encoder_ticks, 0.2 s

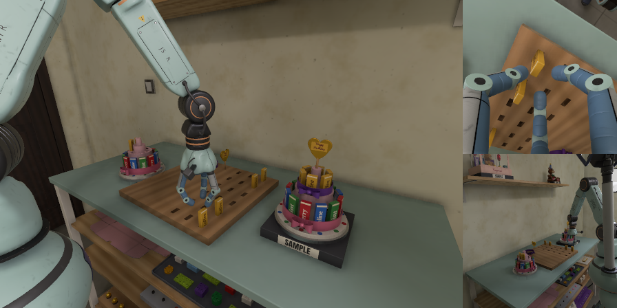R joints 28 20 125 5 31 -119, 338 -186 958, -1 0 -100, 6 100 0, 33, tips 0 -25 147, 21 13 147, -21 12 146. Torso joints 311. Base. Camera -73 -555 1286, 79 51 -34, 55 -84 0
2370,2272,3470,2099,2406,697,33,0,-25,147,21,13,147,-21,12,146,311,0,0,2048

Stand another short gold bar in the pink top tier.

2368,2290,3471,2102,2387,691,30,0,-22,146,18,11,146,-19,11,145,311,0,0,2048
